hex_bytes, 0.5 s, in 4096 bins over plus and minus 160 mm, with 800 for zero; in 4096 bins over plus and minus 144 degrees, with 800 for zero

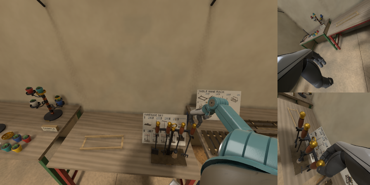R 366 577 515, 9 98 -18, -43 20 88, 19, tips 14 28 124, 21 63 125, 4 61 125. L -372 723 -301, 0 100 0, 65 0 -76, 49, tips 15 -15 124, 21 -79 126, 4 -79 125. Base. Head -41 33. Camera 1656, 0 54 84, 100 0 0

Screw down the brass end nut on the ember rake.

7E280F7FA8028A6B52F4B81780280B8008008008008008008008008008008008007C3800800800800800800800800800800800800800800
